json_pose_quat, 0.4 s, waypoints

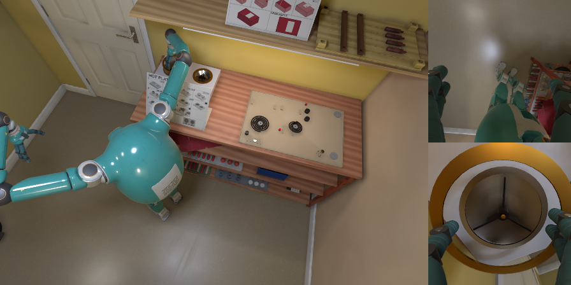R 391 -675 994, 0 0 -100, 4 100 0, 116, tips 0 -63 147, 12 70 146, -12 69 147. L 358 321 1197, 0 0 -100, 47 -88 0, 126, tips 0 75 145, 12 -74 147, -12 -74 147. Base. Camera -645 200 2313, 27 -38 -89, -77 -64 3
{"right": {"position": [0.391, -0.675, 0.994], "rotation": [0.001, -0.019, -1.000, 0.001], "gripper": 0.116, "thumb": [0.000, -0.063, 0.147], "index": [0.012, 0.070, 0.146], "middle": [-0.012, 0.069, 0.147]}, "left": {"position": [0.358, 0.321, 1.197], "rotation": [0.001, 0.970, 0.245, -0.001], "gripper": 0.126, "thumb": [0.000, 0.075, 0.145], "index": [0.012, -0.074, 0.147], "middle": [-0.012, -0.074, 0.147]}, "base": [0.000, 0.000, 0.000]}

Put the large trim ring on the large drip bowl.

{"right": {"gripper": 0.126, "thumb": [0.000, -0.090, 0.136], "index": [0.012, 0.085, 0.139], "middle": [-0.012, 0.093, 0.136]}, "left": {"position": [0.358, 0.320, 1.198]}, "base": [0.004, 0.003, 0.007]}
